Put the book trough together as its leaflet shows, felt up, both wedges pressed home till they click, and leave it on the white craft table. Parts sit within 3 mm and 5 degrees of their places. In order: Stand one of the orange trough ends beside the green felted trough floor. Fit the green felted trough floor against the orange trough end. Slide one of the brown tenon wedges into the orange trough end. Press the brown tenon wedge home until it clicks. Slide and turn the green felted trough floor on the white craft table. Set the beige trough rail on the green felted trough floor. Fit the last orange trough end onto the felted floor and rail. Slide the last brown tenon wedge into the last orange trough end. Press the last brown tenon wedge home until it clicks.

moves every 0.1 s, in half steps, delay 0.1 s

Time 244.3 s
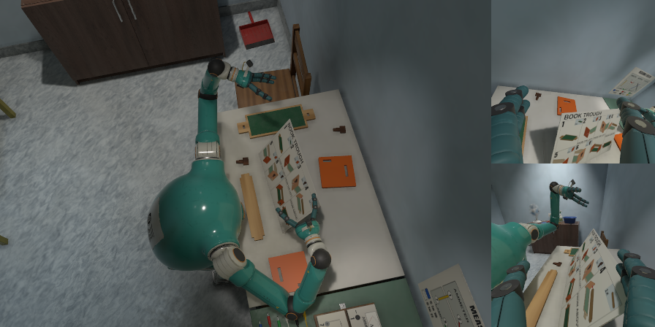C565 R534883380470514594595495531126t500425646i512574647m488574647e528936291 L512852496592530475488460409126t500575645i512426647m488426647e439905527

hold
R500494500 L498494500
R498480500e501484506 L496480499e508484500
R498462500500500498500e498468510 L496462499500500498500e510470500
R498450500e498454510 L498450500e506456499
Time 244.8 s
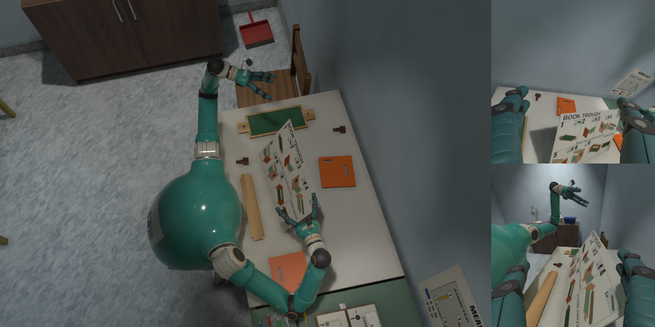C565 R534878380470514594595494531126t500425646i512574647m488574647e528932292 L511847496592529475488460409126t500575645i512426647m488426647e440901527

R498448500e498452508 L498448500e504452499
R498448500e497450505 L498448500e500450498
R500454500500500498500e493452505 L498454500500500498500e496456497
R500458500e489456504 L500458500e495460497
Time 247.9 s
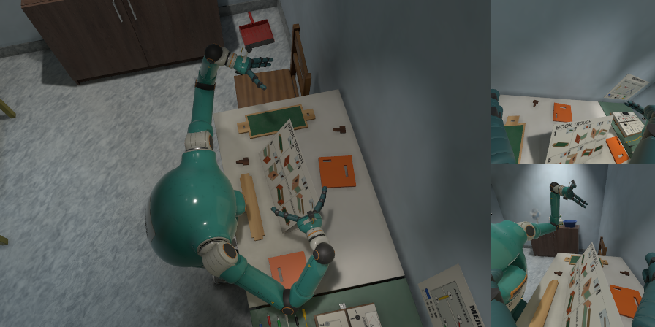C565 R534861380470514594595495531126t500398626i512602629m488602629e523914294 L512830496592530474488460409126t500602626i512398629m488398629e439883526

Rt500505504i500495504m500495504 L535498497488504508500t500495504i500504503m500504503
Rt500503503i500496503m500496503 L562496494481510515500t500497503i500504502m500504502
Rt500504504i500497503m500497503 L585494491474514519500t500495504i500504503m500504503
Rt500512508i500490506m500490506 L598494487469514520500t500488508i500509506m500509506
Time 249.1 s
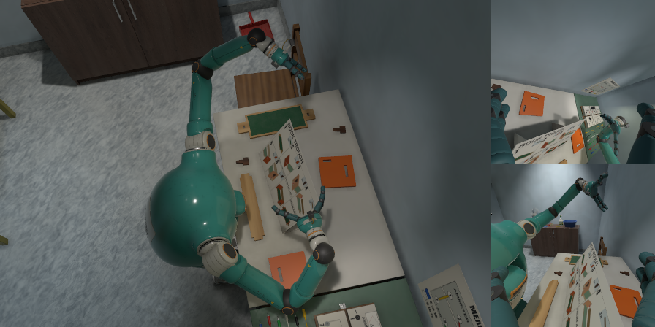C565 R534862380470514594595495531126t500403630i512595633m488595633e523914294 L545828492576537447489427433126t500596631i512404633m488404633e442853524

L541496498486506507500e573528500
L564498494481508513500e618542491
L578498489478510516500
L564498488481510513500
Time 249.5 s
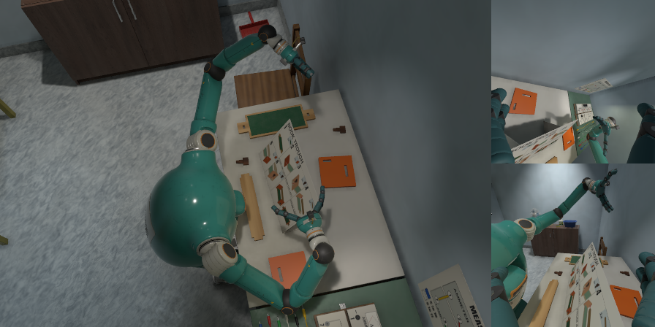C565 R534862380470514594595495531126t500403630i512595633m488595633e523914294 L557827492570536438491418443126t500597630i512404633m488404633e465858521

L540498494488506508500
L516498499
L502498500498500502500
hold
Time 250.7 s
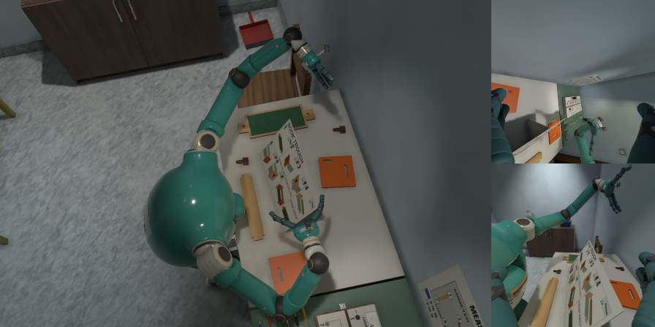C565 R531862369479514597598495521126t500403630i512595633m488595633e508914282 L572827475558534426489413451126t500597630i512404633m488404633e486858511

B489495436
B488495431
B487495427
B487494423
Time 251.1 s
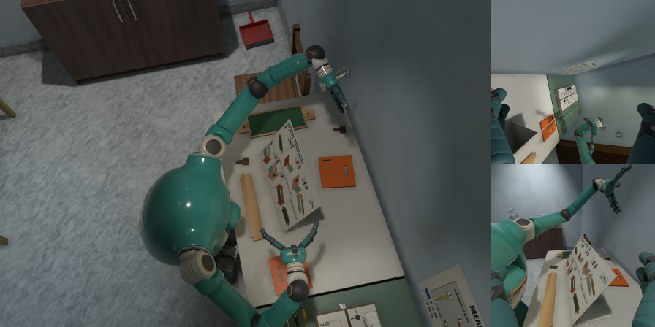C565 R522862347499514599600495501126t500403630i512595633m488595633e481914266 L583827443542534416480413455126t500597630i512404633m488404633e506858495

B487494423
B487494423
B487495424
B487495427
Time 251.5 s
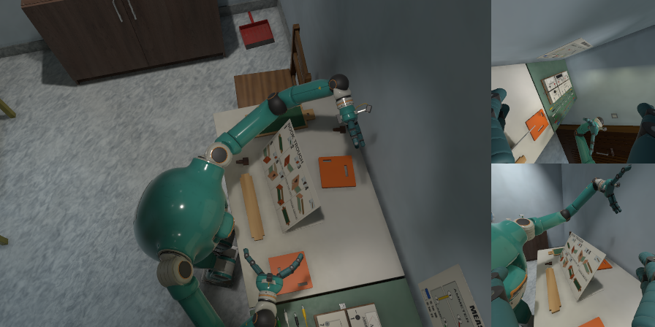C565 R505862324523514596597495478126t500403630i512595633m488595633e447914255 L587827403521534408470413460126t500597630i512404633m488404633e525858472

B488495433
B490495440
B491496448
B493497456
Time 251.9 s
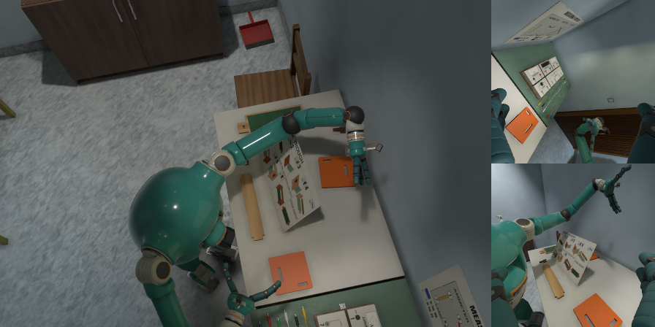C565 R489861310539514591592495461126t500403630i512595633m488595633e424914253 L584827374505534406463413466126t500597630i512404633m488404633e534858455

B494498466
B496498477
B498499488
hold
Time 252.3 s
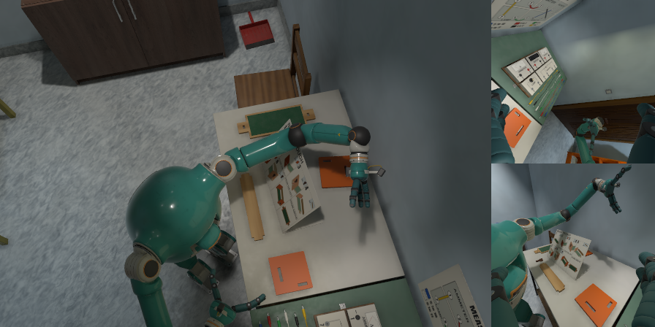C565 R478861303549514586587495451126t500403630i512595633m488595633e407914254 L580827355494534406460413471126t500597630i512404633m488404633e539858442

hold
hold
hold
hold
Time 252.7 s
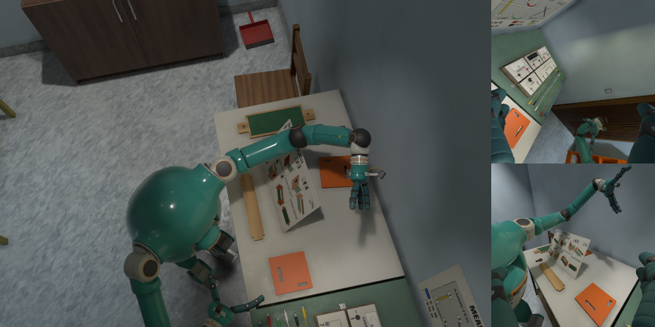C565 R478862303549514586587495451126t500403630i512595633m488595633e407914254 L580827355494534406460413471126t500597630i512404633m488404633e539858442

hold
hold
L506512505503498508500
L514528509507494520500
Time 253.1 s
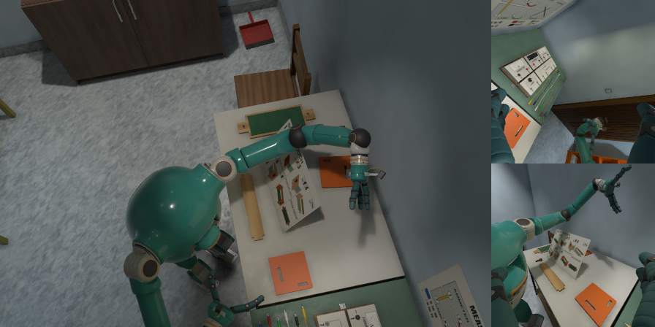C565 R478861303549514586587495451126t500403630i512595633m488595633e407914254 L580828355494535406462413470126t500597630i512404633m488404633e539858442

R499500498 L525552514512490533500
L536568518515486544500
R500502497 L542580524518484551500
L543584525520482555500
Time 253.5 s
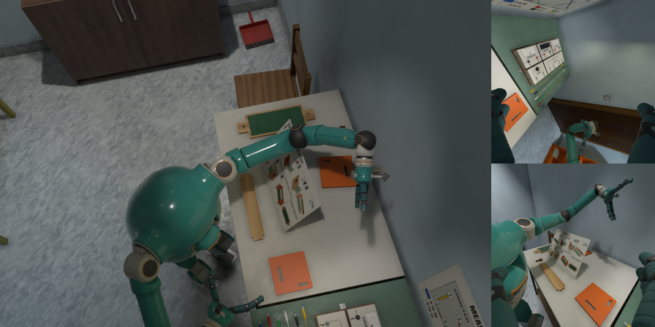C565 R478862302549514586587495451126t500403630i512595633m488595633e407914254 L587842360490542410494409459126t500597630i512404633m488404633e539860442

R500500497 L539584529521482552500
R499500498 L534584537521480549500
L524582549524478542500
L515578561526476535500
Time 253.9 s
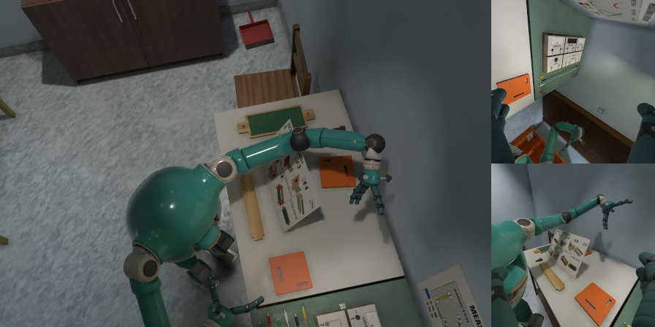C565 R478862302549514586587495451126t500403630i512595633m488595633e406914254 L594861368486551415533422447126t500597630i512404633m488404633e539863442

L509578570527476530500
L505576574527476527500
L503576575527474527500
L503576572527474527500
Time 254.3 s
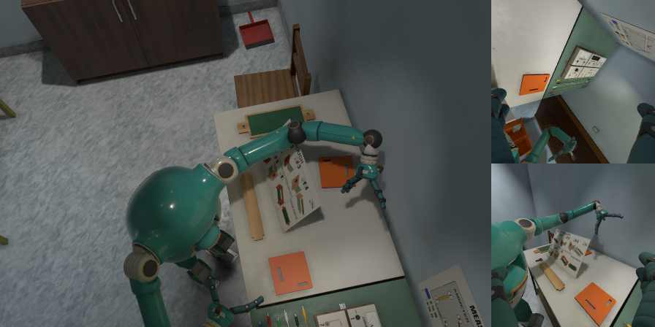C565 R478862302549514586587495451126t500403630i512595633m488595633e406914254 L596876382489563423556440443126t500597630i512404633m488404633e537864450

L505576574527476527500
L505574574529476526500
L503574575531474525500
L501572576529472523500
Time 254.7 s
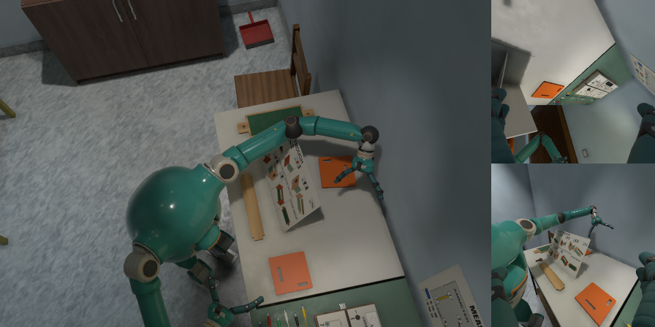C565 R478862302549514586587495451126t500403630i512595633m488595633e406914254 L596895400488577437579469447126t500597630i512404633m488404633e533864457

L498570578533470518500
L493566582537466513500
L490562584539464506500
L488560586541464502500
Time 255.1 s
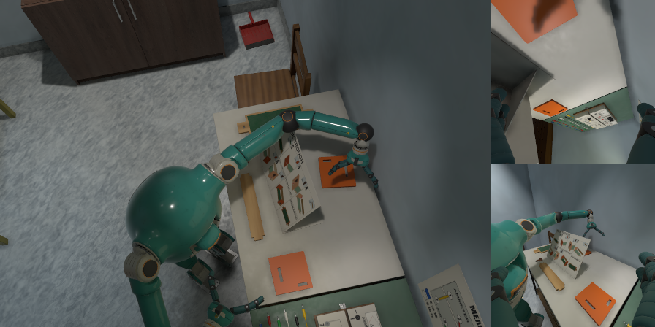C565 R478862302549514586587495451126t500403630i512595633m488595633e406914254 L596908416492588453591488461126t500597630i512404633m488404633e529862462

L488560586542462504500
L489558583541462505500
L489558580540464503500
L490552574536468501500
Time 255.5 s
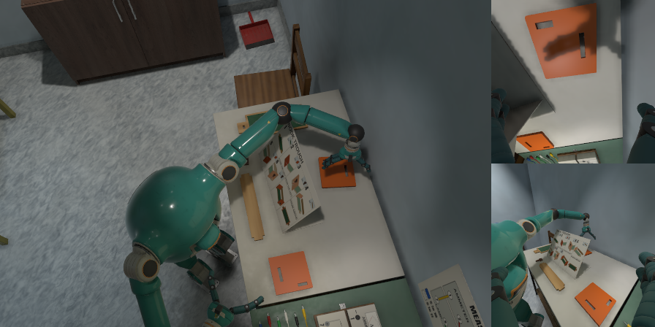C565 R478862302549514586587495451126t500403630i512595633m488595633e406914254 L593923438499599485600499490126t500597630i512404633m488404633e523856469

L493540558528476501500
L494524536518484501500
L497514517
L499504506503498500500
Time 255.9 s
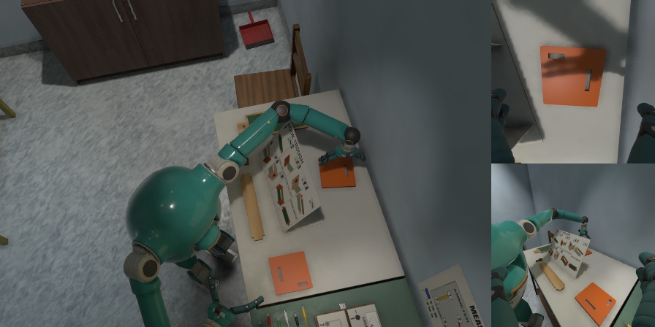C565 R478862302549514586587495451126t500403630i512595633m488595633e406914254 L591929447499600499600501503126t500597630i512404633m488404633e522856469

hold
hold
hold
L500518500
L498538501
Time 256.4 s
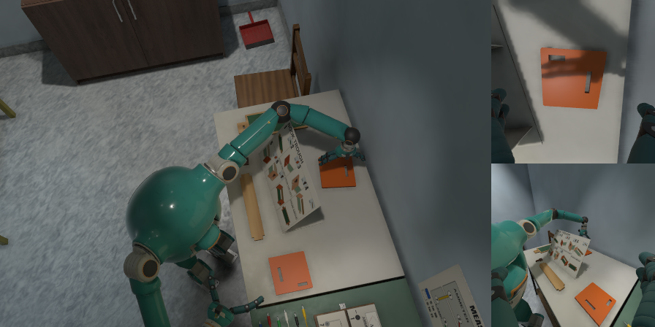C565 R478862302549514586587495451126t500403630i512595633m488595633e406914254 L592929447499600500600501504126t500597630i512404633m488404633e522857469

L497562502503502500500
L497576502
L496566501
L497546502
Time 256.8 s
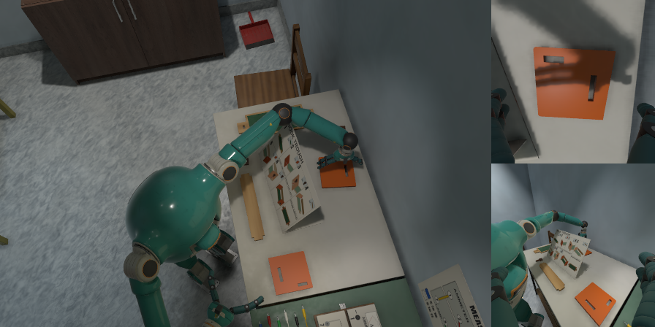C565 R478862302549514586587495451126t500403630i512595633m488595633e406914254 L591943448499600501600501503126t500597630i512404633m488404633e524862469

L498524501
L500508500
hold
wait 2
L499512498
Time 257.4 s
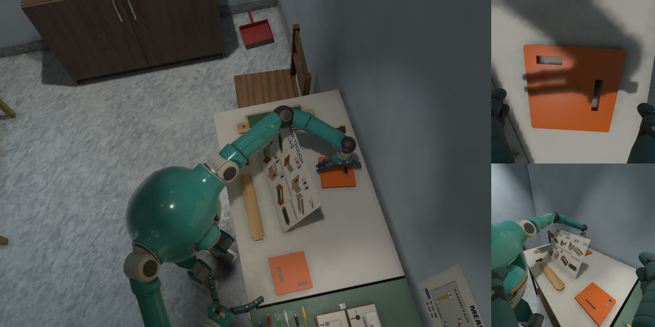C565 R478862302549514586587495451126t500403630i512595633m488595633e406914254 L591948448499600501600501503126t500597630i512404633m488404633e524864469

L499526498502500499500
L499538498
L499542498499500498500
L500534500
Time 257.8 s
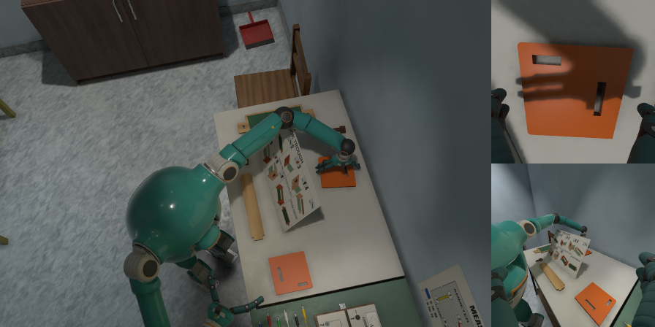C565 R478862302549514586587495451126t500403630i512595633m488595633e406914254 L591954447499600501600501503126t500597630i512404633m488404633e525868468

L500522500
L500512500
hold
hold
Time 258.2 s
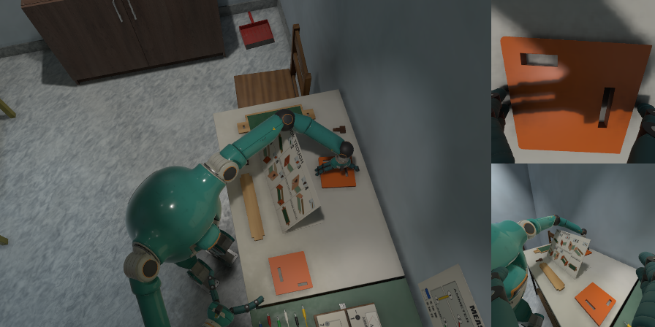C565 R478862302549514586587495451126t500403630i512595633m488595633e406914254 L591958447500600501600500503126t500597630i512404633m488404633e526869468

Lt500495504i500504502m500504502
Lt500488510i500512508m500512508
Lt500488509i500512508m500512508
Lt500486509i500511507m500511507
Li500502501m500502501
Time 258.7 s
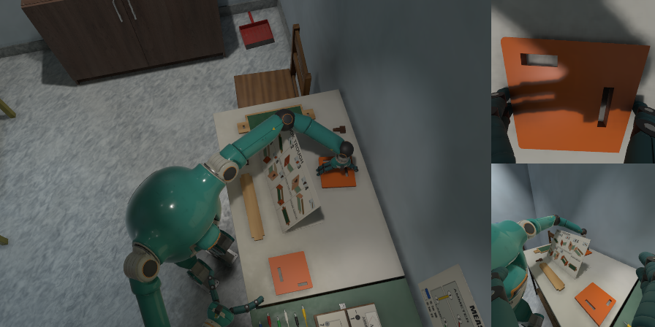C565 R478862302549514586587495451126t500403630i512595633m488595633e406914254 L591957447500600501600500503126t500589637i512411638m488411638e526869468

Lt500488506i500508504m500508504
Lt500479509i500516507m500516507
Lt500472511i500523510m500523510
Li500522509m500522509
hold
L497508500
hold
